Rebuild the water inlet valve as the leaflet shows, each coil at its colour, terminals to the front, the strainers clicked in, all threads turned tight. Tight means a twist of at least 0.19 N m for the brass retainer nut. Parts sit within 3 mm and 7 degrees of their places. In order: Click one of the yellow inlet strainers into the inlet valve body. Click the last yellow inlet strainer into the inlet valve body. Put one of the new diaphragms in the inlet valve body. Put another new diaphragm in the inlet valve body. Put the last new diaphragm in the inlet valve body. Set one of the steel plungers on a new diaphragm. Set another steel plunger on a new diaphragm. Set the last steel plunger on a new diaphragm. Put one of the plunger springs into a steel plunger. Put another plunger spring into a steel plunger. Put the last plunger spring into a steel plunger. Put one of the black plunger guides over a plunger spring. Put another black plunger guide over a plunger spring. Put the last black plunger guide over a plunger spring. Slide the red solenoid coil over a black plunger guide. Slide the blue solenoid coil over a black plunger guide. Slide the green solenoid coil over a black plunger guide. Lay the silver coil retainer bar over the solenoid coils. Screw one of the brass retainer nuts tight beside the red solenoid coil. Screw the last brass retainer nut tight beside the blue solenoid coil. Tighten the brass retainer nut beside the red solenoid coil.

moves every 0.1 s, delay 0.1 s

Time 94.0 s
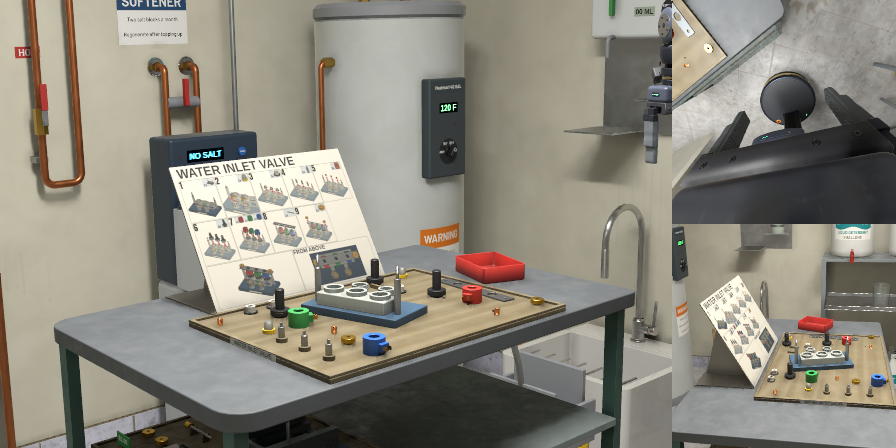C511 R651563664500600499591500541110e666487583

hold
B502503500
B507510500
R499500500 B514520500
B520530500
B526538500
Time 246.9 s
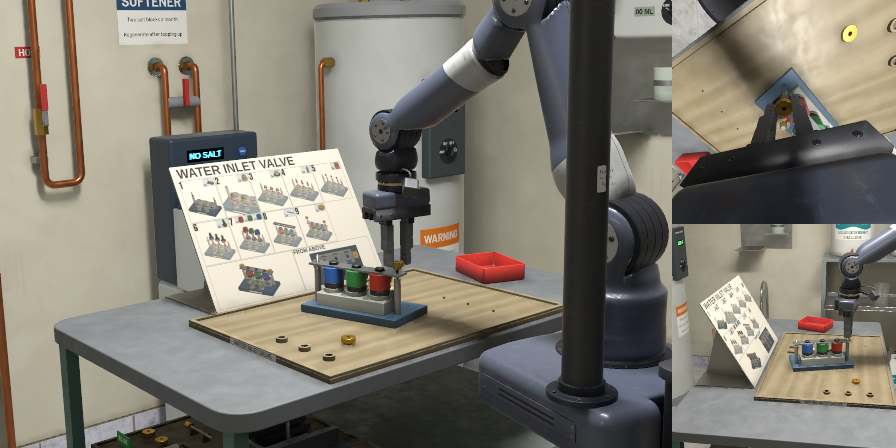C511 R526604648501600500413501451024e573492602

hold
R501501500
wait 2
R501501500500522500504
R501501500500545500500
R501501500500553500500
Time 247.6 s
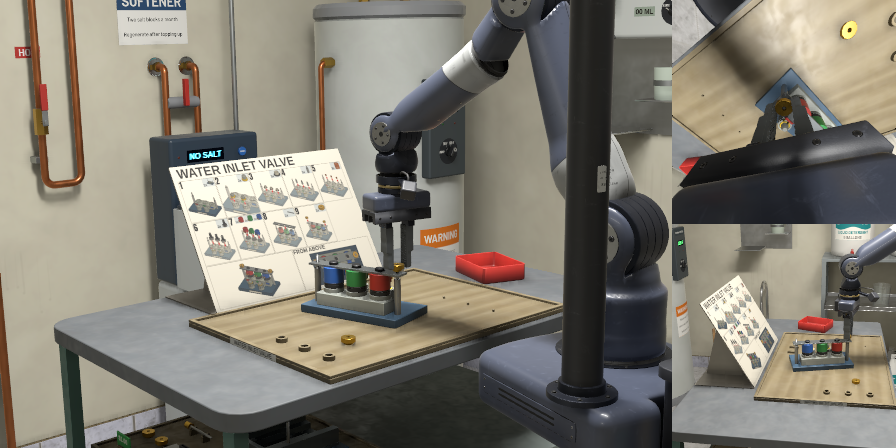C511 R526604648501600499404501472024e573492602

R501501500500555500500
R501501500500555500500
R501501500500554500500
R501501500500554500500
R502501500500555500500
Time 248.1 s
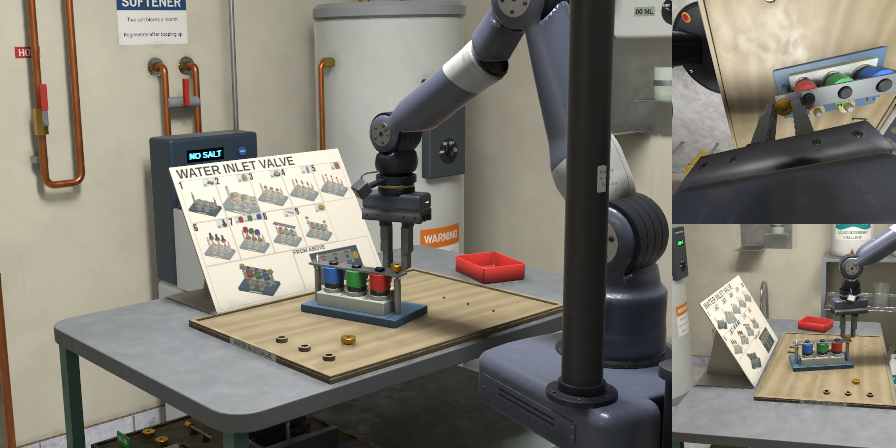C511 R526604648500600499426501567024e573492602

R502501500500555500500
R502501500500555500500
R502501500500555500500
R502501500500554500500
R502500500500555500500
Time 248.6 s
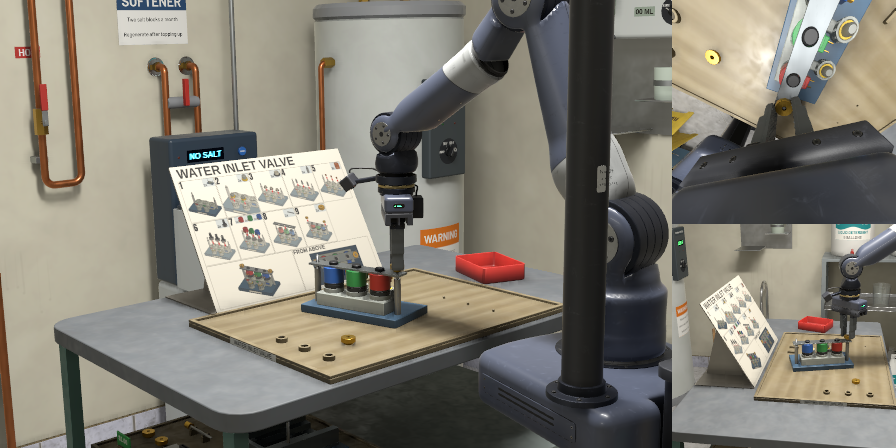C511 R526604648500600499519501598024e573492602

R502500499500555500500
R502500499500554500500
R502500499500554500500
R502500499500554500500
R502500499500554500500
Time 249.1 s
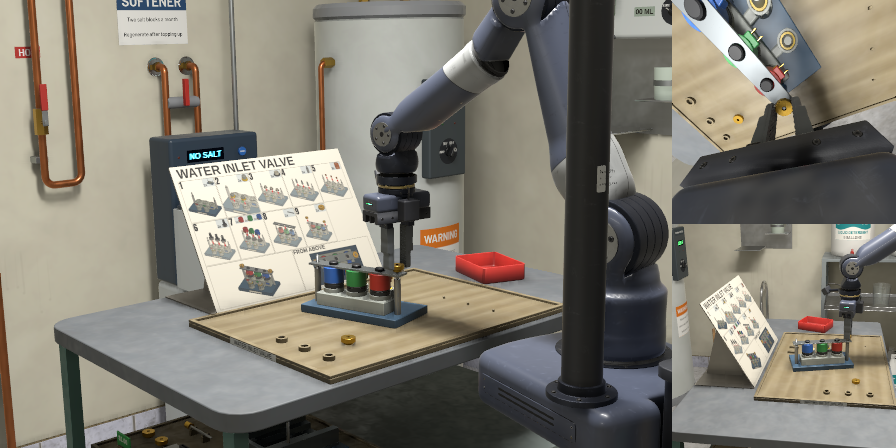C511 R526604648500600500594500534024e573492602

R501500499499555500500
R501500499499555500500
R501500499500554500500
R501500499500553500500
R501500499500554500500
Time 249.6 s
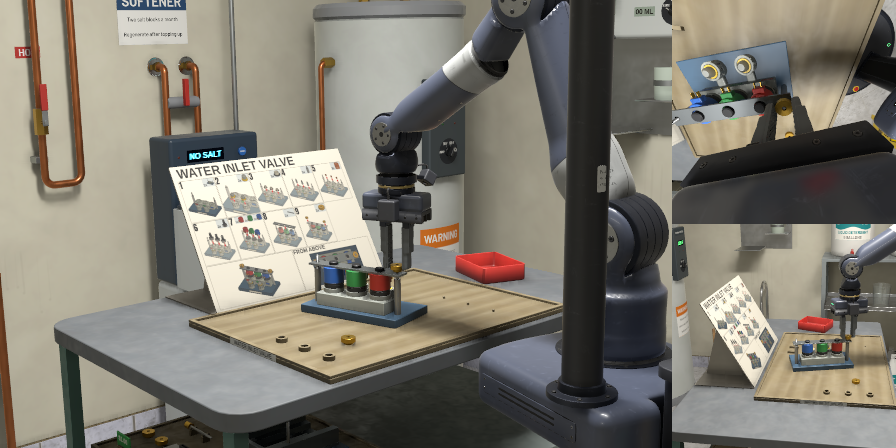C511 R526604648501600500577499437024e573492602

R501500499500554500500
R501500499500554501500
R501500499500554501500
R501500500500554500500
R501500500500550500500
